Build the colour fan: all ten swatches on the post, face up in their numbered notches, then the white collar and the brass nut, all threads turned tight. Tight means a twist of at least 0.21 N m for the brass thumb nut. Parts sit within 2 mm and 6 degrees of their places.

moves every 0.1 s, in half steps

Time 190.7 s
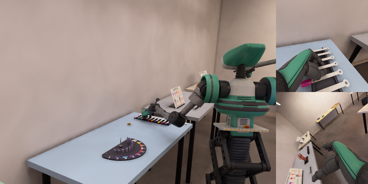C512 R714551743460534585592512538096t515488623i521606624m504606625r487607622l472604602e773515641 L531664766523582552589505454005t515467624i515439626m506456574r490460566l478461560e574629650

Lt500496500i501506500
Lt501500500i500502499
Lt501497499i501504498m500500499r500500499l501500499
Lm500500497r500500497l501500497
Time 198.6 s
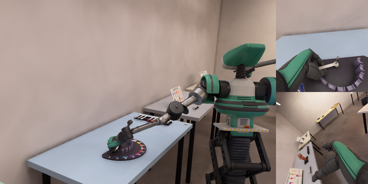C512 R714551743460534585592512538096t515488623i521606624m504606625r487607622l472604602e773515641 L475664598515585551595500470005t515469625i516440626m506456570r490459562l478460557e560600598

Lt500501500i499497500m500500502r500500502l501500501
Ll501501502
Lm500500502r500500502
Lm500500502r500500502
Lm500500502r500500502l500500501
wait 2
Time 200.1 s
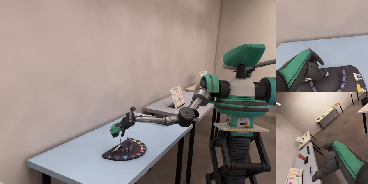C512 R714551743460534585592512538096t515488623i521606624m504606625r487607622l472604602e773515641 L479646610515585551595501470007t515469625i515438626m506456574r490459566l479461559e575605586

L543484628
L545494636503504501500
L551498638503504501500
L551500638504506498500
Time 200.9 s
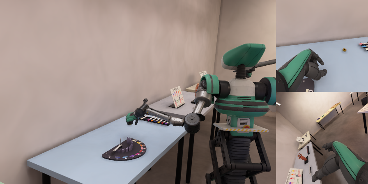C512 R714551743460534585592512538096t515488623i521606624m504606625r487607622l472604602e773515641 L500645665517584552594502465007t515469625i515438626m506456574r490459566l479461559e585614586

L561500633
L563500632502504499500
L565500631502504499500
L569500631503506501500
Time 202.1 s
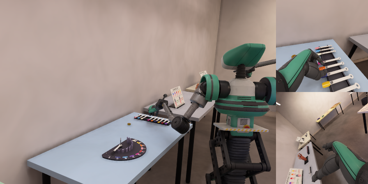C512 R714551743460534585592512538096t515488623i521606624m504606625r487607622l472604602e773514642 L544650743521582553590505456007t515469625i515438626m506456574r490459566l479461559e575630623

L556544579500504500500
L540538556
L522528529
L508516512502500499500
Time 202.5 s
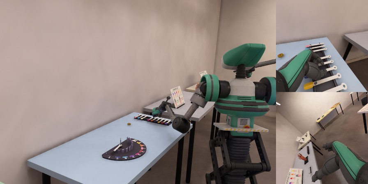C512 R714551743460534585592512538096t515488623i521606624m504606625r487607622l472604602e773514642 L552657754522582553589505455007t515469625i515438626m506456574r490459566l479461559e579634634

hold
hold
L500500500
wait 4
L502510499
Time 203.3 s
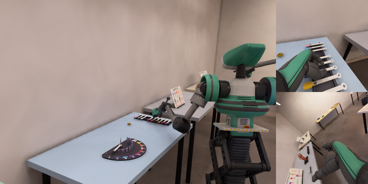C512 R714551743460534585592512538096t515488623i521606624m504606625r487607622l472604602e773514641 L552658754522582553589505455007t515469625i515438626m506456574r490459566l479461559e579634634

L504520500500502500500
L504526500
L502524499
L500518500
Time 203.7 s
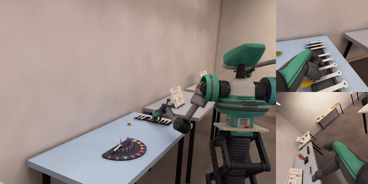C512 R714551743460534585592512538096t515488623i521606624m504606625r487607622l472604602e773514642 L552662754523582553589505454007t515469625i515438626m506456574r490459566l479461559e581635633

L500512500
L500506500
hold
hold
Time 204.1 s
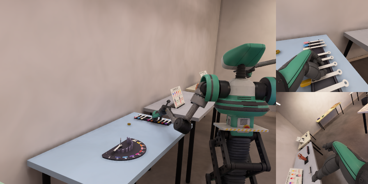C512 R714551743460534585592512538096t515488623i521606624m504606625r487607622l472604602e773514641 L552664754523582553589505454007t515469625i515438626m506456574r490459566l479461559e581635633

Lt500496500i500503500
Lt500494500i500506500
Li501506500
Lt500495500i501506500
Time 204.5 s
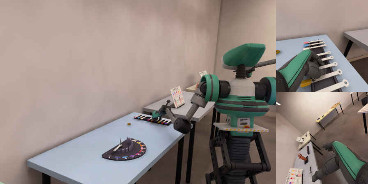C512 R714551743460534585592512538096t515488623i521606624m504606625r487607622l472604602e773514641 L552664754523582553589505454001t515465625i516442626m506456574r490459566l479461559e581635633

Lt500497499i500504499
Lt500496498i500504498m500500498r500500498l500500499
Li501504498m500500497r500500497l500500498
Lm500500497l500500497
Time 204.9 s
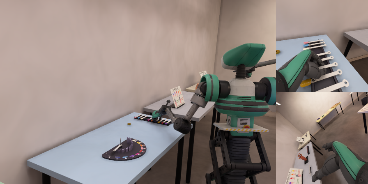C512 R714551743460534585592512538096t515488623i521606624m504606625r487607622l472604602e773514641 L552664754523582553589505454001t515465624i516442626m506456572r490459563l478461558e581635633

Lm500500498r500500498
hold
hold
L495490489e492496488
L490476476500498500500e488492477
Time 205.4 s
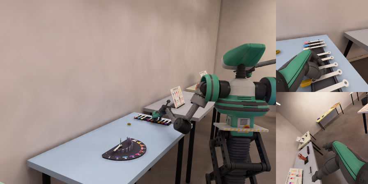C512 R714551743460534585592512538096t515488623i521606624m504606625r487607622l472604602e773515641 L552663753523582553589505454001t515465624i516442626m507456570r490460562l478461556e581635633

L479454450500496500500e484488456
L469438426500494500500e486482438
L458430400498492501500e488476419
L450430384500490500500
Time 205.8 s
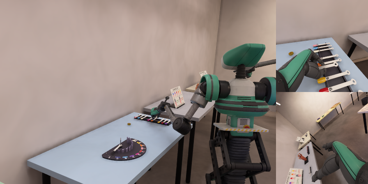C512 R714551743460534585592512538096t515488623i521606624m504606625r487607622l472604602e773515641 L545652739520582554591506458001t515465624i516442626m507456570r490460562l478461556e578632621

L445448375500490500500
L444468374500490500500t501496499m500500499r500499499
L443484372497490499500
L442494370497490499500e536462412
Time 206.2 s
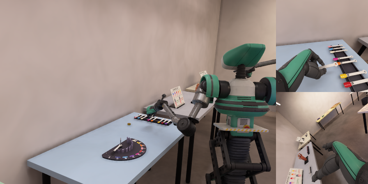C512 R714551743460534585592512538096t515488623i521606624m504606625r487607622l472604602e773515641 L534645714516582555593505465001t515465624i516442626m507456570r490459561l478461556e582626602

L441498371500490500500e539458417
L442500373500490500500e540458425
L442500373500488500500e539458435
L443498372498488501500
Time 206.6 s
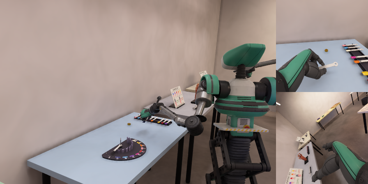C512 R714551743460534585592512538096t515488623i521606624m504606625r487607622l472604602e773515641 L522645688512582556596505472001t515465624i516442626m507456569r490459561l478461556e590617586

L443498372498488501500
L442498373500490500500
L442498373499490498500
L442498373499488498500
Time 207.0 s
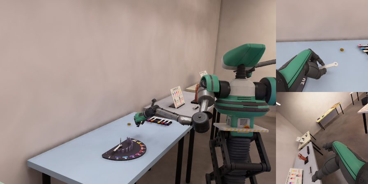C512 R714551743460534585592512538096t515488623i521606624m504606625r487607622l472604602e773515641 L510644661508583556598505479001t515465624i516442626m507456569r490459561l478461556e596609577

L442498374500488500500e518486486
L443500372498488501500e514508502
L444500374498490501500
L444500374500490500500
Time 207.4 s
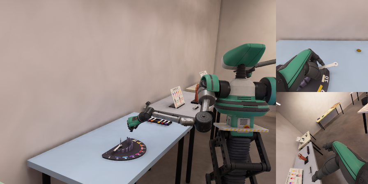C512 R714551743460534585592512538096t515488623i521606624m504606625r487607622l472604602e773515641 L498644635504583556599504487001t515465624i516442626m507456569r490459561l478461556e599608576

L442500374500490500500
L442500374498488501500
L446502382498488501500
L452508394498490501500
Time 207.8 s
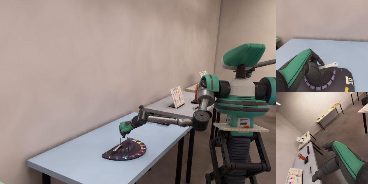C512 R714551743460534585592512538096t515488623i521606624m504606625r487607622l472604602e773515641 L486645610500583556600504494001t515465624i516442626m507456569r490459561l478461556e593606577

L462514416498492501500
L472516440
L485512467
L494508488500498500500
